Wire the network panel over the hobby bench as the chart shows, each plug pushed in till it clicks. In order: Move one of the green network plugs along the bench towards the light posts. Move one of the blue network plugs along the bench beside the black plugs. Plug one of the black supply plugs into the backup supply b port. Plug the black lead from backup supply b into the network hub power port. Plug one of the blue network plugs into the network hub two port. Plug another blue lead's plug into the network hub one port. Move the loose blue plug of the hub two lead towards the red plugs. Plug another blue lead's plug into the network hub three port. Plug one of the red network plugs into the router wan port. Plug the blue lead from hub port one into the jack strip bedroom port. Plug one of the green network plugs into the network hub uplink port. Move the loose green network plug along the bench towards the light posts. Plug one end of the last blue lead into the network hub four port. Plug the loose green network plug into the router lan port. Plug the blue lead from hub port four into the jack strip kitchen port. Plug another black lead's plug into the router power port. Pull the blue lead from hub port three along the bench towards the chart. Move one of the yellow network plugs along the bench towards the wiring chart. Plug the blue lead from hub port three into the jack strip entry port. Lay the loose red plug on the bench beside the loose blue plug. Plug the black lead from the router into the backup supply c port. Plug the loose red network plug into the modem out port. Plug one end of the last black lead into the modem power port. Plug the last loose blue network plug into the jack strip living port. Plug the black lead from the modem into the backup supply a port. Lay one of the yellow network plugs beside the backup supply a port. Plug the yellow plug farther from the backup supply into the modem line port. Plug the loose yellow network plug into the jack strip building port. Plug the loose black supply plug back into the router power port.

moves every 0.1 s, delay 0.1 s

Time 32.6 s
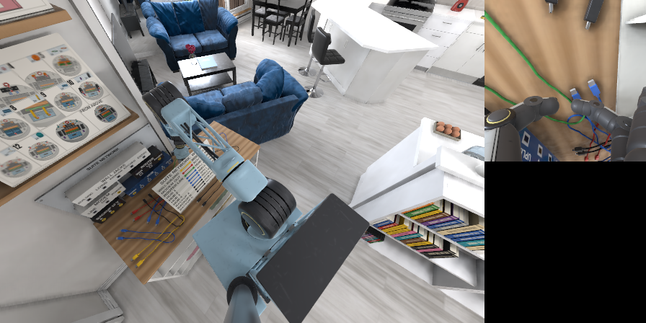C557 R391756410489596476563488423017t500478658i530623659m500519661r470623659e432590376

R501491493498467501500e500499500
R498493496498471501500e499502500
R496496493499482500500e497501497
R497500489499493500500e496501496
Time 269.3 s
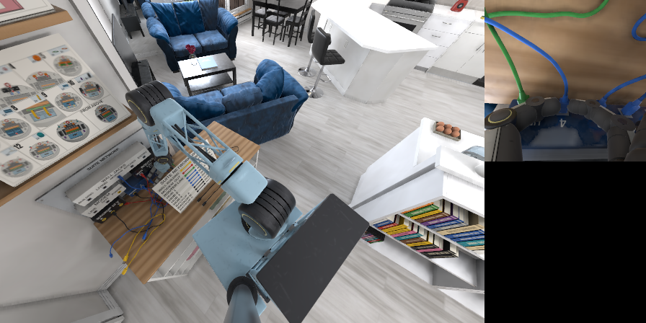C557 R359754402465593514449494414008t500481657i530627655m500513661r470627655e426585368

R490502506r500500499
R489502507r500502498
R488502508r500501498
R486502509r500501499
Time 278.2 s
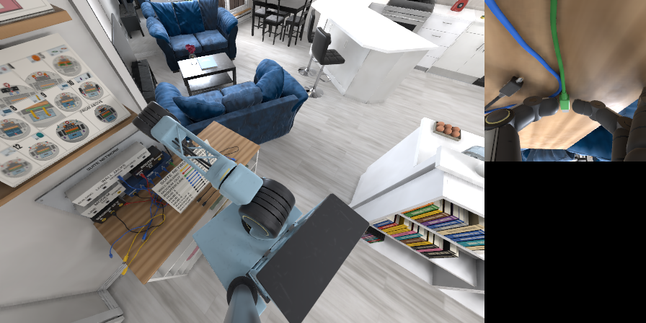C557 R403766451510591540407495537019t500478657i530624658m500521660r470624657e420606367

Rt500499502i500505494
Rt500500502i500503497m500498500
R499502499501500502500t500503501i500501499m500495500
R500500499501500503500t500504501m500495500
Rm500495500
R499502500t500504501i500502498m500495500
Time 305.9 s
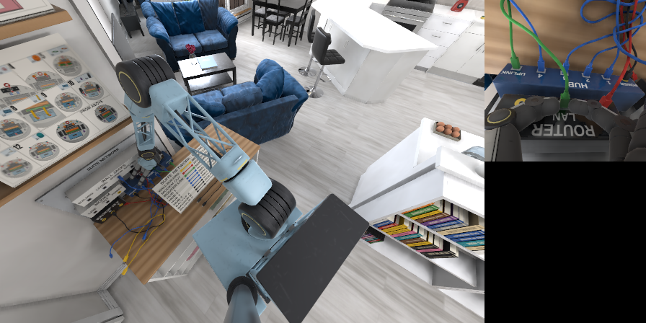C557 R355723391463592515450494414012t500480658i530626656m500515660r470623659e436557358

R543468517501502499500
R547478537501503498500
R545488549501503497500e545492537
R543495555501503497500e544500540
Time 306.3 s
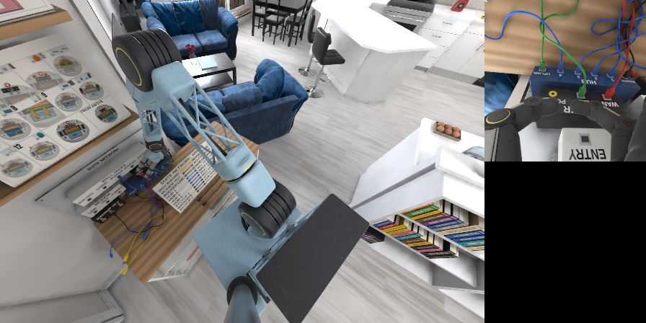C557 R372711401465592518447497415016t500479658i530625656m500518660r470623658e451547365

R541498556501504497500
R542499555501507498500
R542500555502510499500
R540503554501514500500
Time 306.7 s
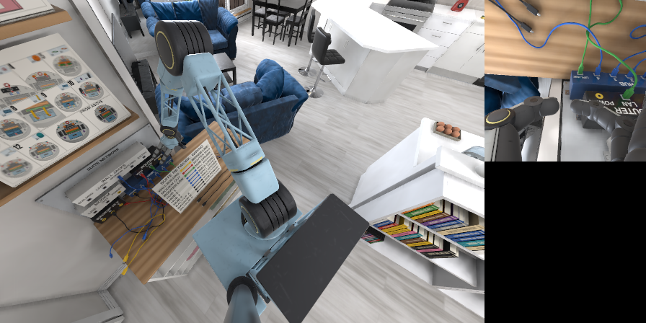C557 R391710425470593522440500420016t500479658i530625656m500518660r470623658e466549378

R540506552500519500500
R539509549500526499500
R536512544499530499500
R532514536499534500500
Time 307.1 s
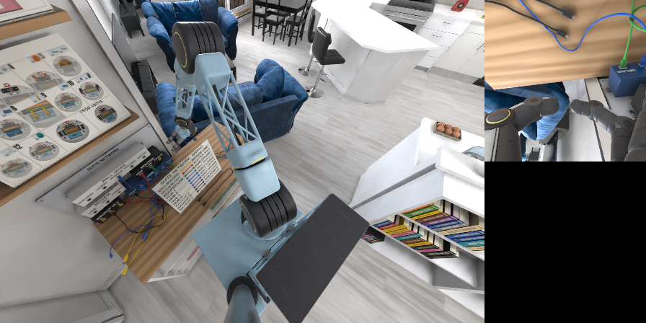C557 R408713447479593530418500443016t500479658i530625656m500518660r470623659e467553382

R532517531499536500500
R531518523499537500500
R530518518499538500500
R531519512500538501500
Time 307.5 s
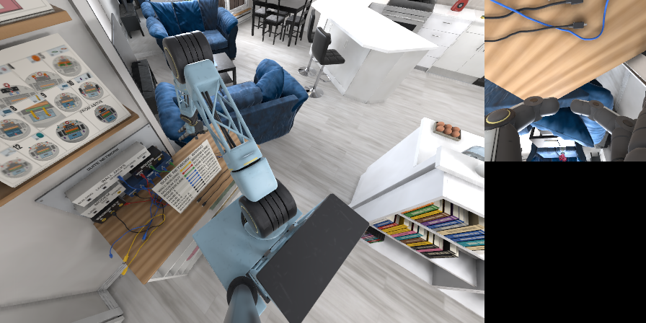C557 R423721460496594534400498494016t500479658i530625656m500518660r470623659e458560381

R532520507500538501500
R533520503500538500500
R534520499500538499500
R535520495501538499500
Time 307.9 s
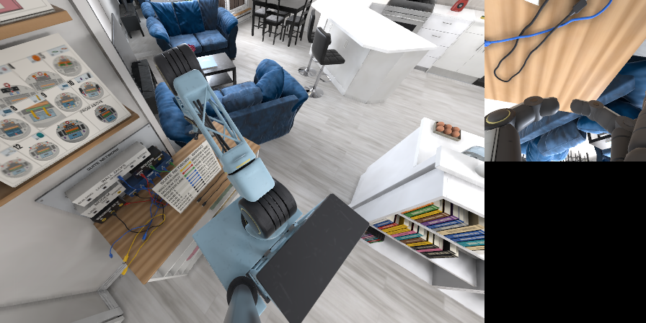C557 R438729463513594530413496549016t500479658i530625656m500518660r470623659e449569381

R536520490501537499500e486521501
R536520486501537499500
R537520484501537499500
R537520479501536498500
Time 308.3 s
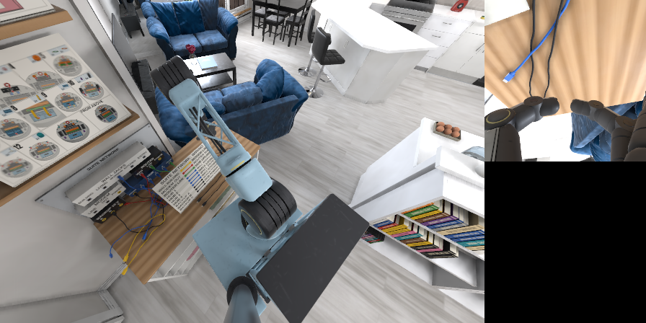C557 R454738458528594519454496589016t500479658i530625656m500518660r470623659e444578382

R536518475501535497500
R534516472501532497500
R531515471501529497500
R525512474500524497500
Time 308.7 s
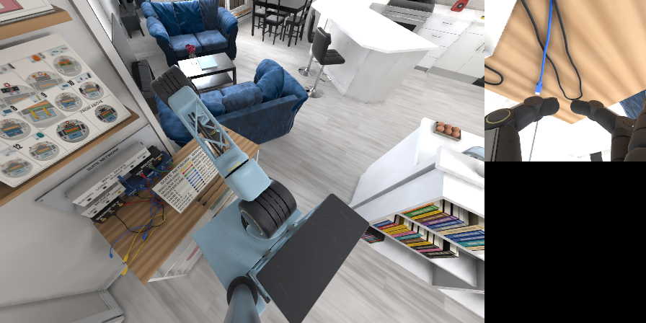C557 R468745448537593506498495600016t500479658i530625656m500518660r470623659e442583382

R519508479500518497500
R513505485499511498500
R508503490499506499500
R504501496500503500500
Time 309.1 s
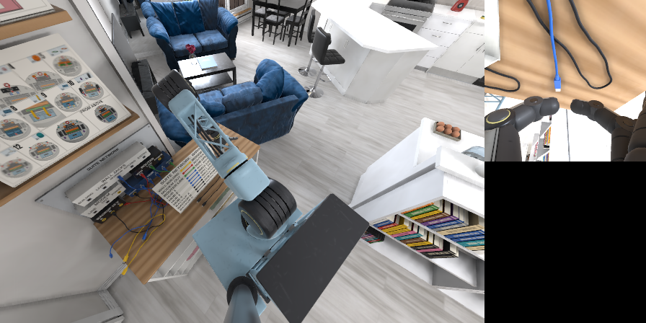C557 R477749438540591494527494596016t500479658i530625656m500518660r470623659e441587383

R501500499500501500500
hold
hold
hold
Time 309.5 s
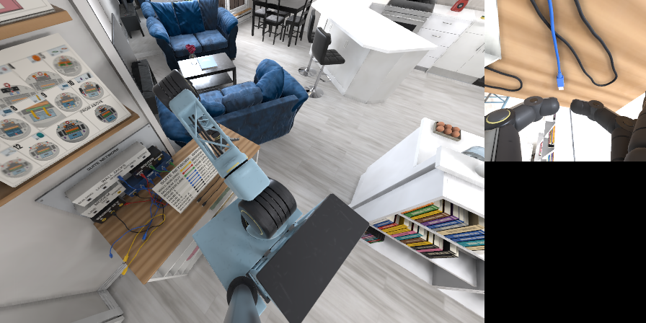C557 R478749437540591494528494596016t500479658i530625656m500518660r470623659e441587383

hold
Re504499503
Re511495507
R500500500e515494510
Re517494511
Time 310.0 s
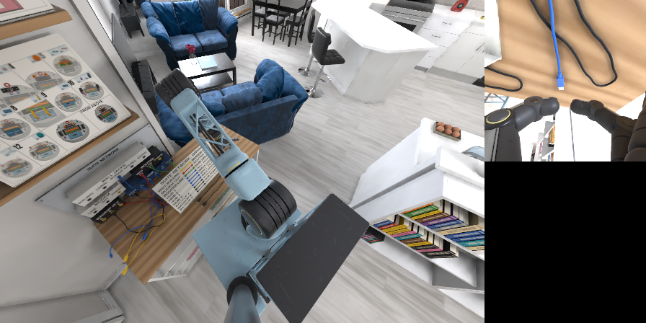C557 R478749437540591494528494596016t500479658i530625656m500518660r470623659e445585386

Re517495511
Re518495511
Re516495509
hold
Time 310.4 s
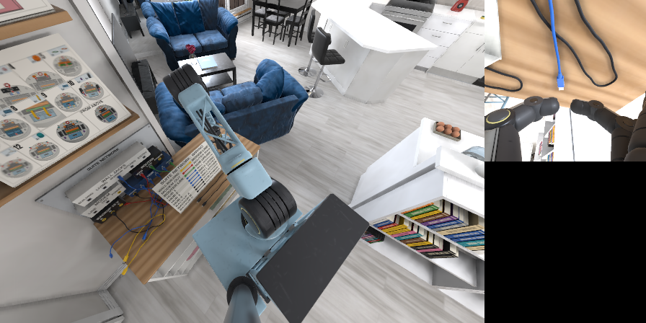C557 R478750437540591494528494596016t500479658i530625656m500518660r470623659e452583390

hold
hold
R500504499500503500500t500498500m500503500
R501510499500506500500
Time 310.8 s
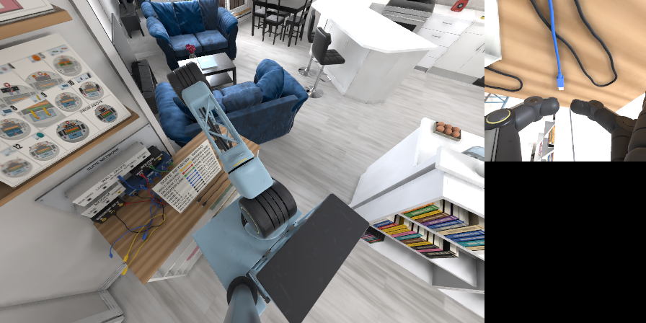C557 R478750437540591493529494596016t500479658i530625656m500518660r470623659e453583391

R501516498501509499500
R501519497501511499500
R501521497501510500500
R501521498500508500500
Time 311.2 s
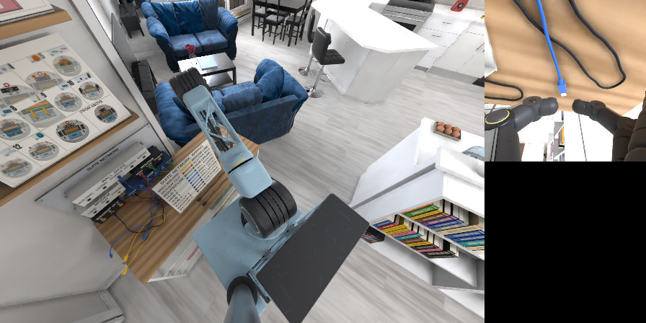C557 R478757436540591489542493590020t500477658i530625656m500521660r470623659e453591393

R501520499500505500500
R500518499
R500513500
R501508500
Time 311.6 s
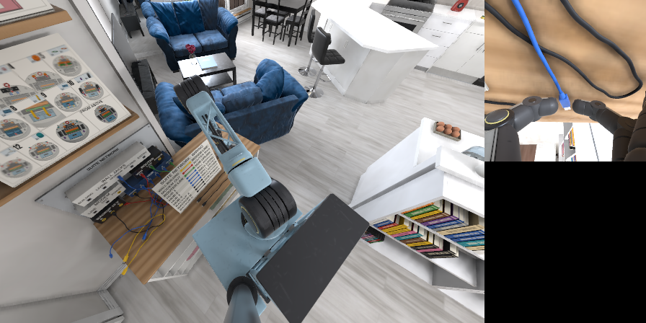C557 R478765436539591486547493588020t500477658i530625656m500521660r470623659e452598395

R501505500
R500503500500501500500
R500503500i500499501
hold
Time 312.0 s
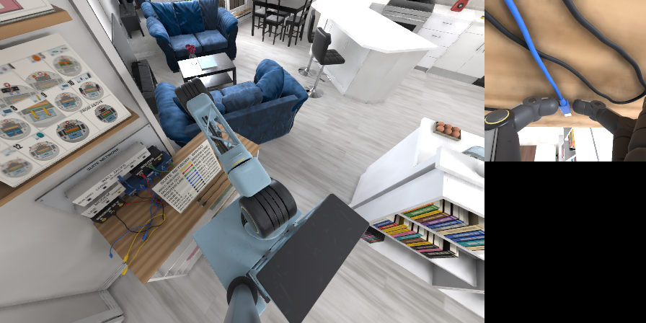C557 R478767436539591486548492588020t500477657i530626656m500521660r470623659e452599396

hold
R500502500500500500500
Rt500499502i500498502
hold
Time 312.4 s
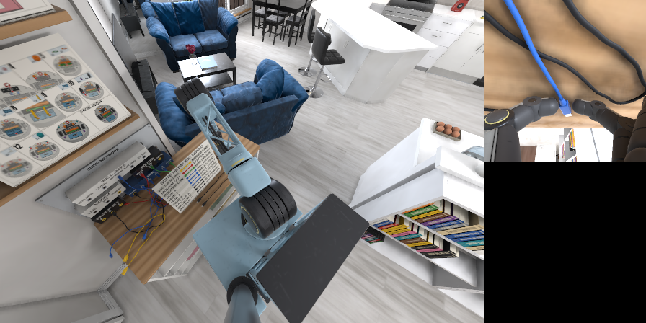C557 R478767436539591487548492587020t500478657i530626656m500521660r470623659e452599395

Rt500500502m500499500r500502498
Rt500504501i500499501m500495500
hold
R501502501m500495500
Rt500503501m500495500
Rt500503501m500495500
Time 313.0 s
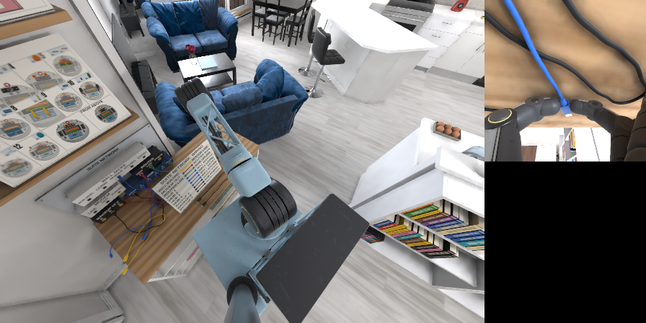C557 R478767436539591487548492587011t500481657i530626656m500516660r470622659e452599395

Rt500499501m500499500
Rt500505497i500497502m500489494r500500499
Rt500512493i500494505m500480487r500497502
Rt500516490i500492507m500473482r500494505
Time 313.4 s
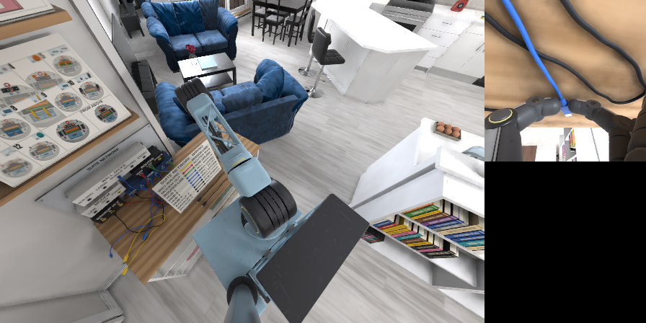C557 R478767436539591487548492587009t500482657i530625657m500514660r470620661e452599395

Ri500493506r500494505
Rt500517490i500493506r500495504
R500503499i500493506r500496503
Ri500493506m500474483r500496503
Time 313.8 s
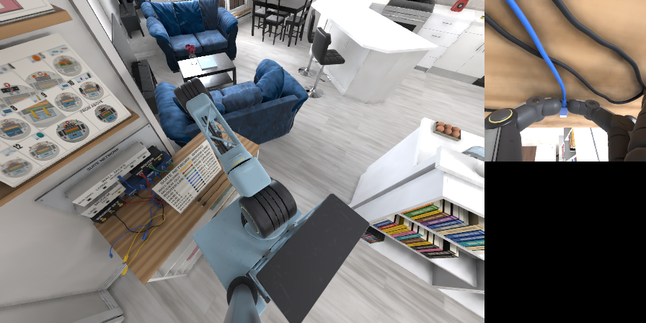C557 R478767436539591487548491587007t500482658i530624658m500513660r470611668e452599395

hold
hold
hold
Rt500518490i500492507r500499501
hold
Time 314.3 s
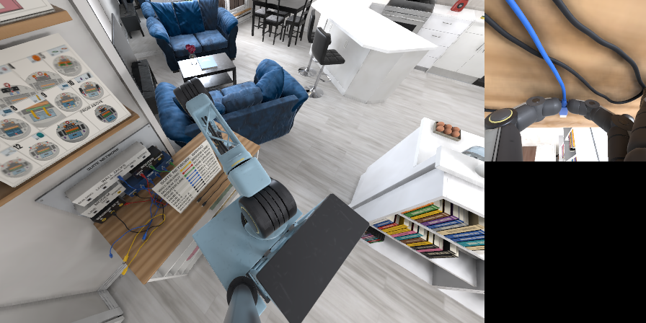C557 R478767436539591487548491587007t500482658i530623659m500513660r470609670e451599395

Ri500491507
Ri500489509m500473481
R500502499i500488509
R500499498t500518489i500488509
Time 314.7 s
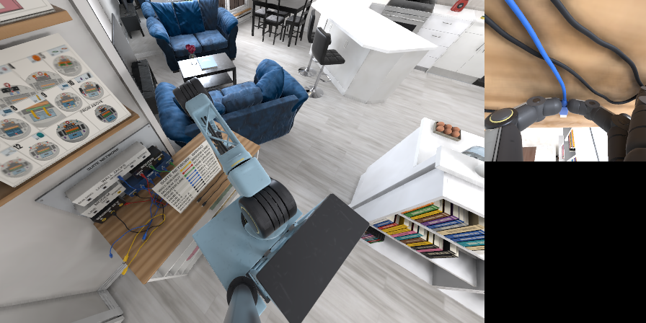C557 R478766436540591488548490587007t500483658i530620661m500513660r470606671e451599394

R500493498i500490508
R500487498i500492506m500472481
R500482499i500492505e510483502
R500480500t500515491i500493504m500476485r500501499e509480500
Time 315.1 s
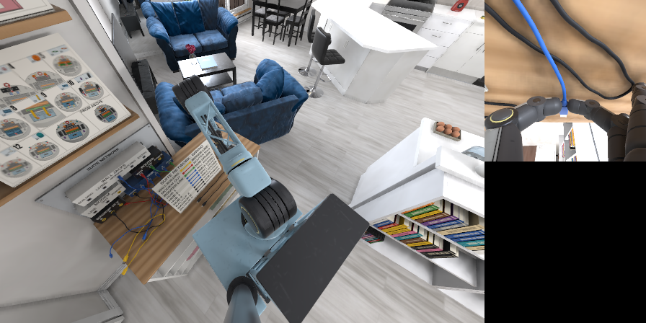C557 R478761436539591487548492587007t500483659i530610669m500513661r470606672e453594394

R501486500t500512493i500492505m500481489r500499500e504488499
R501495499t500509495i500492505m500486492
Ri500492504r500503498
Ri500496502r500506496
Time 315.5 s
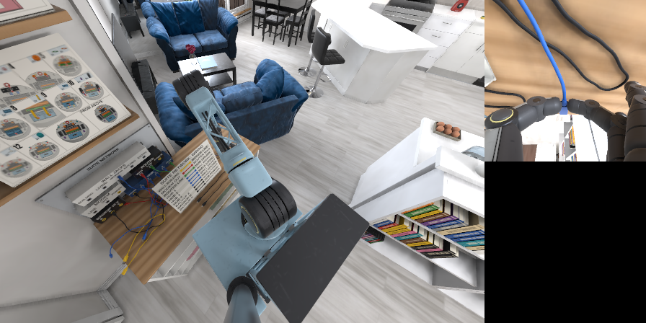C557 R479758436539591486548492587007t500482659i530601674m500513661r470600675e454591394

hold
Ri500514491r500506496
Ri500515490
Ri500515490
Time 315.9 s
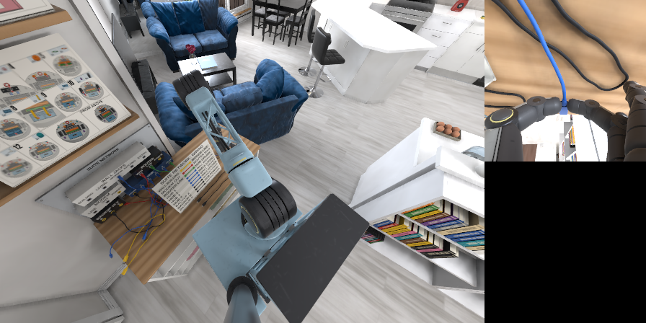C557 R478758436539591486548493587007t500482659i530609669m500513661r470601674e454591394

Ri500515489r500506496
Ri500511491
Ri500509492r500506496
Rr500506496
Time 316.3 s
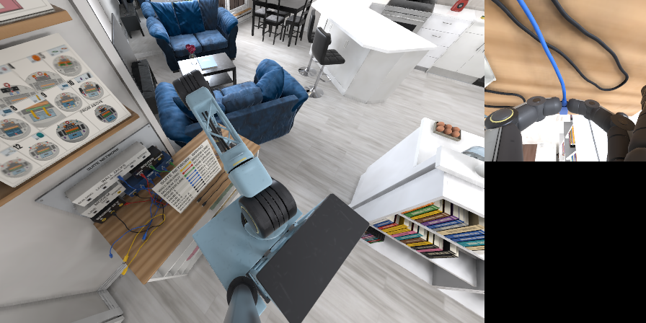C557 R478758436539591486548493587007t500482659i530623658m500513661r470602674e454591394

hold
hold
hold
R500495502500498500500
R499489506500495501500
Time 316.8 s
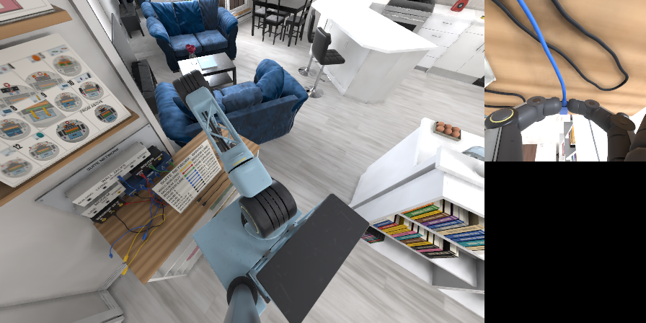C557 R479757436539591487547493588007t500482659i530626655m500513661r470603674e454590394

R497479512500490501500
R495470517499485500500
R491461523499479500500
R487455527499475500500
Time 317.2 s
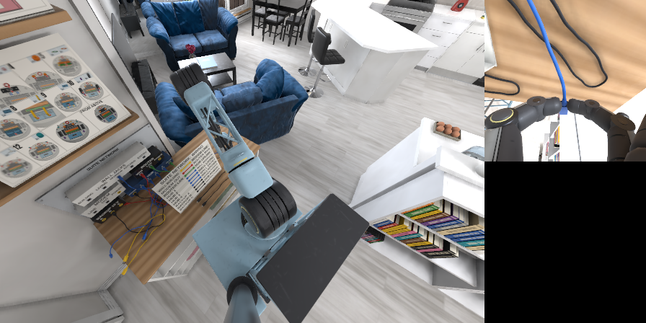C557 R476745443540591495526494596007t500482659i530626655m500513661r470603674e454581391

R483453530500471499500
R480454530500469499500
R477456528500468499500
R476457527500468499500
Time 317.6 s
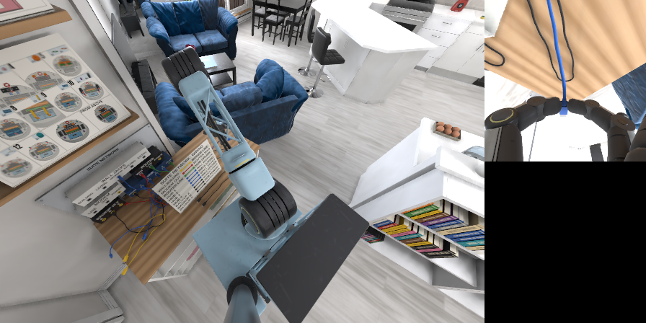C557 R468725457539591513481494598007t500482659i530626655m500513661r470603674e455566384

R473459524500467499500
R471460521501466499500e511471487
R469462517501466500500
R469463512501466500500
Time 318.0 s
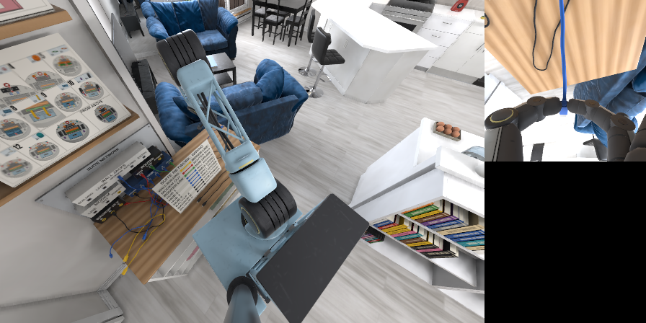C557 R455707466529591531435495576007t500482659i530626655m500513661r470603673e460554378

R468464506501465499500
R465466498502465499500
R463468489502465499500
R462472481501466500500
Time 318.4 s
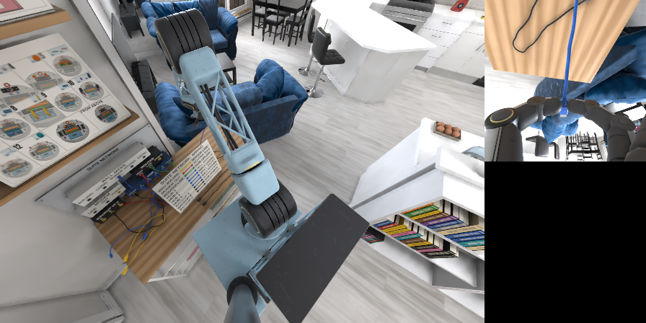C557 R439692466510589544405495532007t500482659i530626655m500513661r470603673e466541370

R461476472501467500500
R460481465501469500500
R459486457501471500500
R460491452500473500500
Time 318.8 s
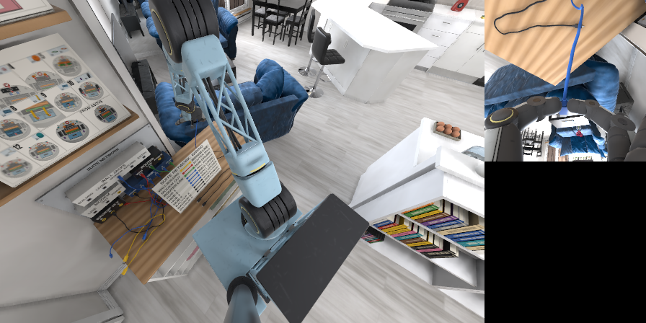C557 R421684452489588545401496484007t500482659i530626655m500513661r470603673e469531361

R462496449499476500500
R462499448499478500500
R462502446499479500500
R462504445498481500500
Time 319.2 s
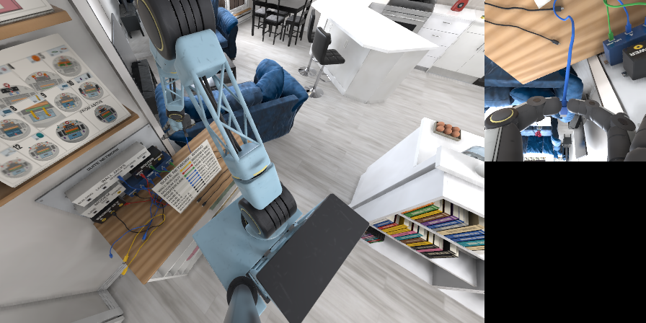C557 R404683429475589539413497451007t500482659i530626655m500513661r470603673e467527353

R463505445498483500500
R464506445498484500500
R463507443498485500500
R462508444499486500500
